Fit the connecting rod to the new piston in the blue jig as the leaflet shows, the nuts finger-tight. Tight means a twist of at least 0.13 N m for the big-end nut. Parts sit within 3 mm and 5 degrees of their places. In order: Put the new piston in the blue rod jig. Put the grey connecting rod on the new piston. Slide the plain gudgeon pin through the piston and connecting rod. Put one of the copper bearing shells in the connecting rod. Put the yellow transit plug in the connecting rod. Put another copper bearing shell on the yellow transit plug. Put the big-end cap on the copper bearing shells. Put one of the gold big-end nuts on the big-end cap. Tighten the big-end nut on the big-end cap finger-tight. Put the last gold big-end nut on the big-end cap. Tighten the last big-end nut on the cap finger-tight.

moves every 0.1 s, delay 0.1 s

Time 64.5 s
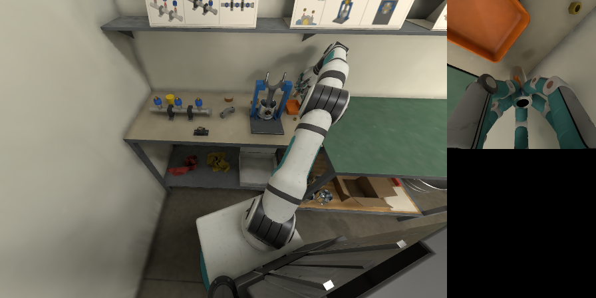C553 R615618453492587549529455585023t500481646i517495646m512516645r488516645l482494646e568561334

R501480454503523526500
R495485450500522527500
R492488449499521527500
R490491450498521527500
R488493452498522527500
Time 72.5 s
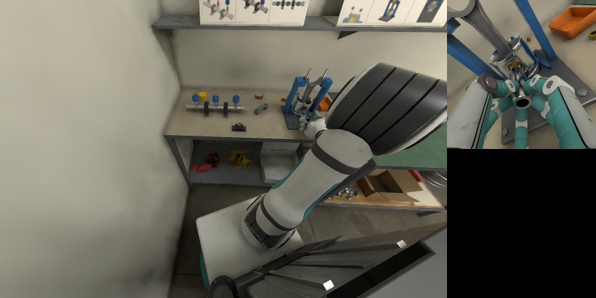C553 R606625394505524597499597476022t500481646i517494646m512515645r489516645l482494646e553531291

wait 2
R500499501
R500498503501500500500
R500498505502500500500
R500499505
R500499505i461511465m479472475r520471475l538508468
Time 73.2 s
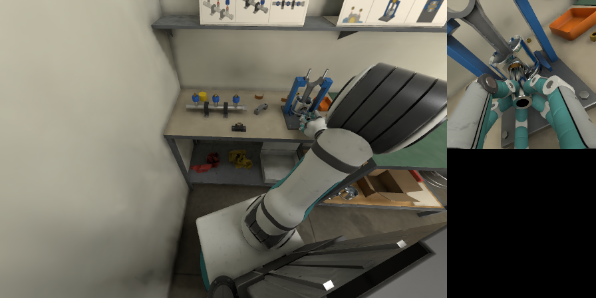C553 R606625395505523597498597477022t500481646i517494646m512515645r489516645l482494646e554532293

R499499505
R499499505
R500499505
R500499500
R500499499
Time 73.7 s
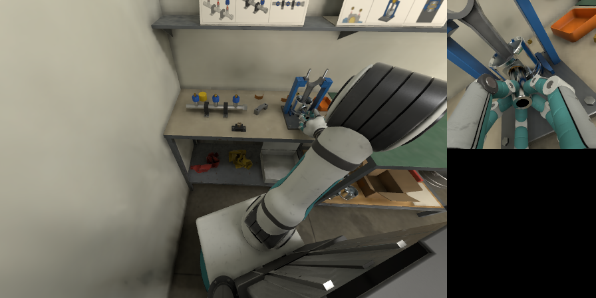C553 R606625398505523597498597477022t500481646i517494646m511515645r488515645l482494645e554532294

hold
hold
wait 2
R500499496
R499499493
R499498491
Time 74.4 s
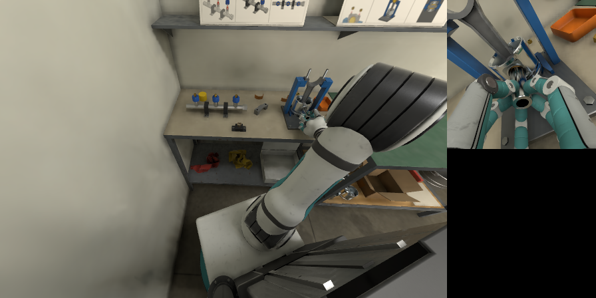C553 R607625396505523597498597477022t500481646i517494646m511515645r488515645l482494646e554532293

R499498492t500529479i461510465r521472476l538509467
R500499495
hold
hold
hold
